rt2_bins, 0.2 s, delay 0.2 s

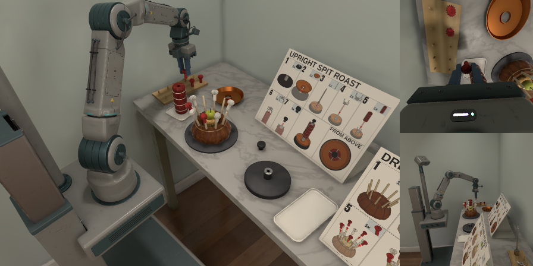R 565 188 142, -3 -8 -100, 12 -99 7, 24. Base. Camera -141 -687 786, 49 56 -67, 71 -70 -7

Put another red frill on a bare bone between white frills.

0 115 96 141 118 132 128 209 128 128 128
